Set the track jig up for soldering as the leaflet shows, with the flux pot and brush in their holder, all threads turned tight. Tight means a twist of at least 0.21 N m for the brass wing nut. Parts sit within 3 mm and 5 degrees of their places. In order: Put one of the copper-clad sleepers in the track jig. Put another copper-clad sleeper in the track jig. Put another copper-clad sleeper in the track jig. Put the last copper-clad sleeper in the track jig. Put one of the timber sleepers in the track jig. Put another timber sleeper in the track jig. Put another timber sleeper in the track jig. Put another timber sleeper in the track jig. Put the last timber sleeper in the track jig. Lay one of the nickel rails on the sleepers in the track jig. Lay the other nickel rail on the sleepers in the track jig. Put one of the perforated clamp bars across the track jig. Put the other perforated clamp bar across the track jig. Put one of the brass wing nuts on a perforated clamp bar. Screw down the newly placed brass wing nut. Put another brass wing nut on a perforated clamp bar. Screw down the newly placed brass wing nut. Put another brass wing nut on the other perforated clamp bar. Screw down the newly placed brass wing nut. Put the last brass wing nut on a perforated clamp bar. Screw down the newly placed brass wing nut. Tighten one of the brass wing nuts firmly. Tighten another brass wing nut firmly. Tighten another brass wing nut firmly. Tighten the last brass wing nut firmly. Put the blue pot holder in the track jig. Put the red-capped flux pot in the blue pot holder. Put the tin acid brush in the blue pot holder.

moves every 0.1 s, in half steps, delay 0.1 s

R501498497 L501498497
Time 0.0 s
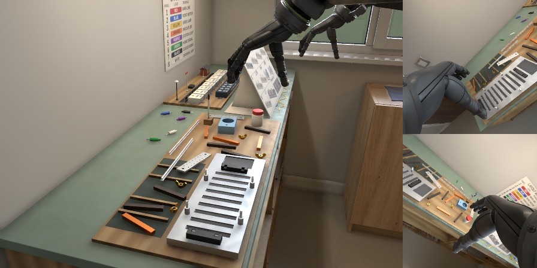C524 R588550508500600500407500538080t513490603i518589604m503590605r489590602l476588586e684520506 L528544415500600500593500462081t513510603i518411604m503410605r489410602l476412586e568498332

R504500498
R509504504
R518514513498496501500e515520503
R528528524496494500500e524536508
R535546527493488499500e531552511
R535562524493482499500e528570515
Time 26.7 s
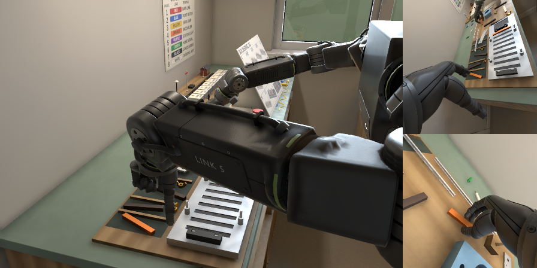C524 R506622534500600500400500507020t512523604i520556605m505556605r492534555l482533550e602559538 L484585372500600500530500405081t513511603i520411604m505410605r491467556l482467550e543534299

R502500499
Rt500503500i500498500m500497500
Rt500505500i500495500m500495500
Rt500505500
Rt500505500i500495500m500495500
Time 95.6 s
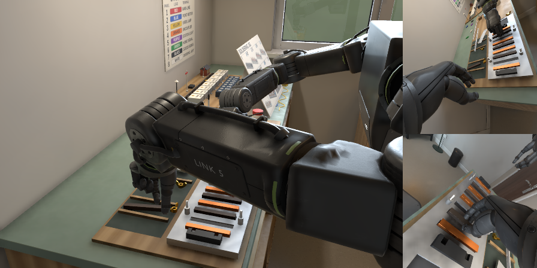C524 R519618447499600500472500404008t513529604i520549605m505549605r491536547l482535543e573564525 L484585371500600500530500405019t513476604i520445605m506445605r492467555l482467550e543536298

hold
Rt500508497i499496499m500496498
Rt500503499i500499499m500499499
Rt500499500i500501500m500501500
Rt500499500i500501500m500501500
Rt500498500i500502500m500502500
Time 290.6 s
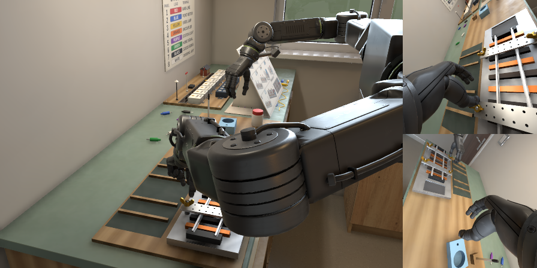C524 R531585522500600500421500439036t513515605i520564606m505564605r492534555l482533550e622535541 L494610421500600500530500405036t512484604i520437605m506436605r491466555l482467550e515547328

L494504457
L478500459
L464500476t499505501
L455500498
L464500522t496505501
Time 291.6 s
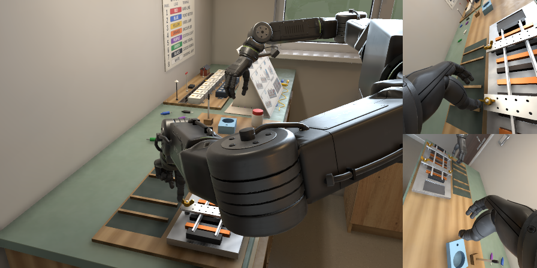C524 R531585522500600500421500439036t513515605i520564606m505564605r492534555l482533550e622535541 L487610419500600500530500405043t510492604i520437605m506436605r491466555l482467550e515547328

L545510509t502496500e499502503
L530528500t503499500
L517526479
L510516463
L494506457
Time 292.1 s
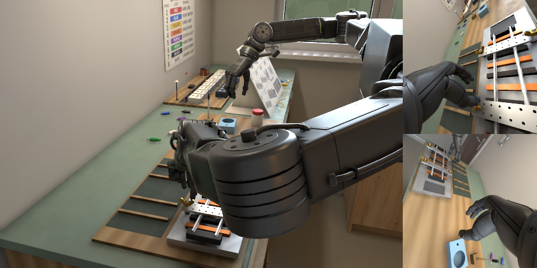C524 R531585522500600500421500439036t513515605i520564606m505564605r492534555l482533550e622535541 L494611420500600500530500405036t512485604i520437605m506436605r491466555l482467550e515548328

L478502459
L464502476t500505501
L455500498t498507501
L463500520t496506501
L476496536t494503500
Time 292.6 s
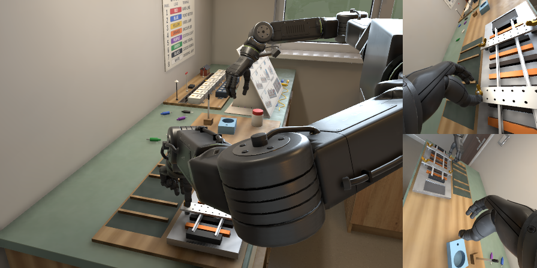C524 R531585522500600500421500439036t513515605i520564606m505564605r492534555l482533550e622535541 L489612415501600500530500405039t517487605i520437605m506436605r491466555l482467550e517547324

L491482530t494499500
L506468519t494495500
L528468514t497492500
L548482514t500491499
L545508509t502495499e499502503
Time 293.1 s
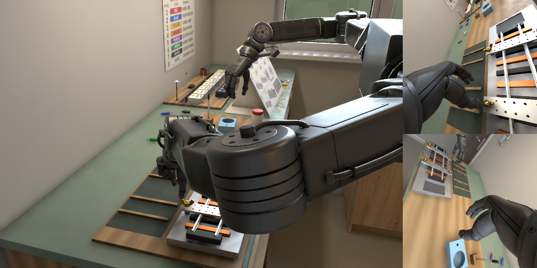C524 R531585522500600500421500439036t513515605i520564606m505564605r492534555l482533550e622535541 L489608420500600500530500405039t509488605i520437605m506436605r491466555l482467550e515546328

L530528498t503499500
L518528481
L511518465
L497506458
L483502460
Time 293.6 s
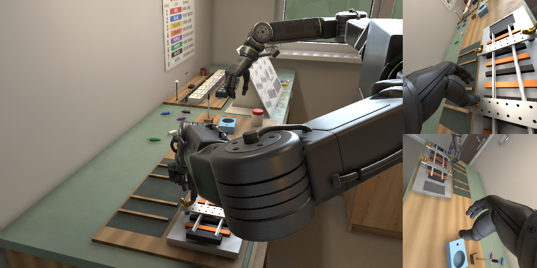C524 R531585522500600500421500439036t513515605i520564606m505564605r492534555l482533550e622535541 L494611419500600500530500405033t513482604i520437605m506436605r491466555l482467550e516548326

L467500473t500504500
L457500492t498505500
L461498515t496505500
L471496530
L486482528t494500500
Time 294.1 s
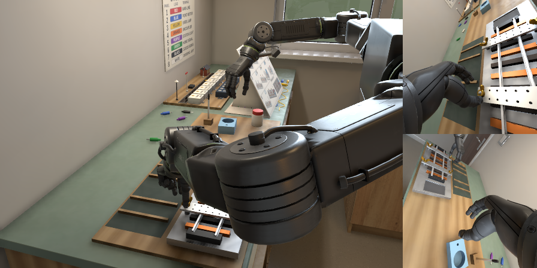C524 R531585522500600500421500439036t513515605i520564606m505564605r492534555l482533550e622535541 L488612416501600500530500405041t516489605i520437605m506436605r491466555l482467550e517547325

L498468516t494496499
L504470505t496493499
L507480501t499492499
Lt502496500
L502496499t503499501
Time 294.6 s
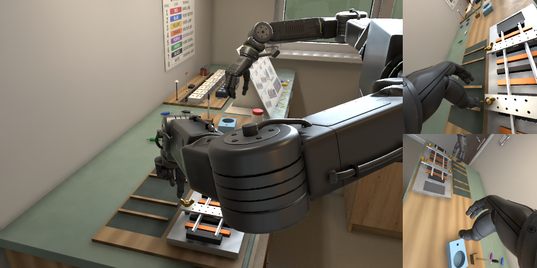C524 R531585522500600500421500439036t513515605i520564606m505564605r492534555l482533550e622535541 L487608419500600500530500405037t509485604i520437605m506436605r491466555l482467550e515546328

hold
hold
Rt499499500i500501500
Rt499494501i500508501m500504501r500500503l500500501
Rt499485500i499517500m500513501r499501521l501498512
Rt500479499i498519500m499520501r497522543l499508532
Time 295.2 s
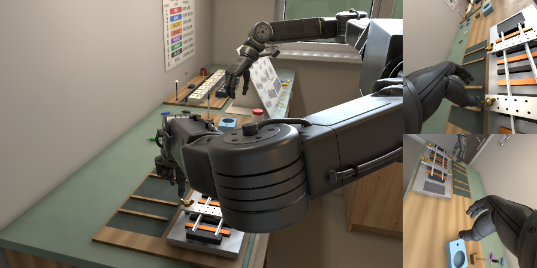C524 R531585522500600500421500439044t512511605i520569606m505566606r492534558l482532551e622535541 L487607419500600500530500405036t512485605i520437605m506436605r491466555l482467550e515546328

Rt500481498i498516498m498520499r498545542l494535539
Ri499509498m498514499r499553523l493552524
Rr500530506l495543505
Rr500514498l499521495
Ri500502499r500507498l500510495
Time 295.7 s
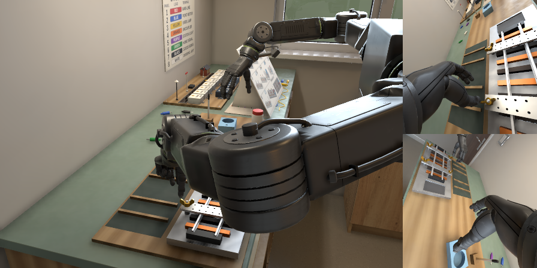C524 R531585522500600500421500439080t512490603i518587605m503589606r490583604l476578591e622535541 L487607419500600500530500405036t512485605i520437605m506436605r491466555l482467550e515546328

R502500488500498500500t500509501i500495500m500494499r500498499l501489503 L502488495
R503504471500492500500t500515501i500490500m500489499r500490500l500489503 L500470491
R506508443499482498500t500515501i500491500m500489500r500488500l500489503 L499450472e511472476
R507512414500472496500t500512500m500488500r500489500l500491500e468488501 L499434446
R508514392499466494500t500512500i500493499m500488500r500489500l500489500e455484502 L496426419
